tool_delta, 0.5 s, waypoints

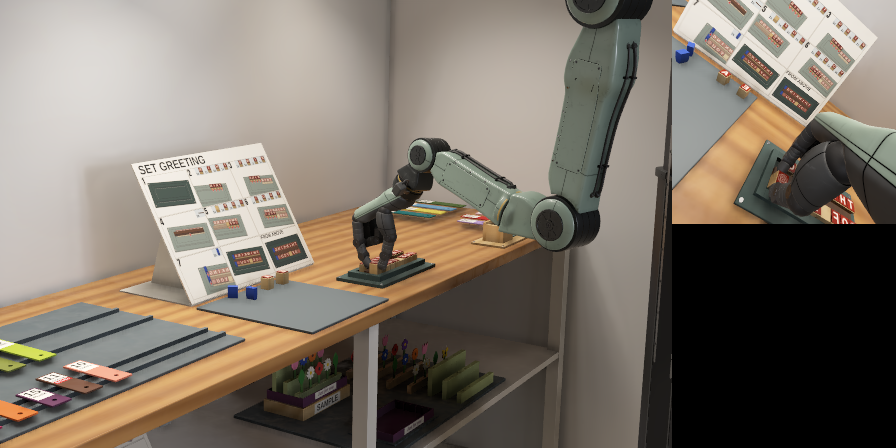R 88 522 2152, 3 100 -1, -81 3 59, 6, tips 20 37 149, 21 72 150, 8 54 78, -13 50 69. Base. Camera 1419, 0 20 98, 100 -1 0

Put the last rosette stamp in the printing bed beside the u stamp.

R500497505497500500501t500499500i500501500m500500500r500499500 B500500500
